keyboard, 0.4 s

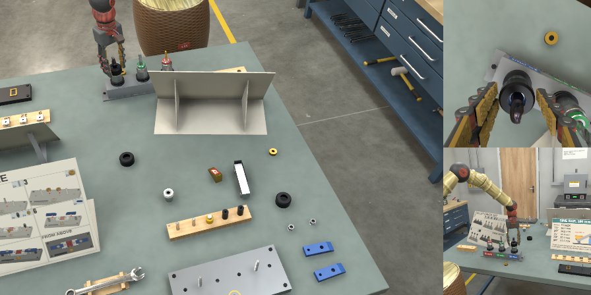R -369 1016 1245, 0 100 -1, 71 1 70, 56. Base. Camera 1146, 3 76 64, 100 -4 0

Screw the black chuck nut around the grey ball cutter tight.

> q48 j1
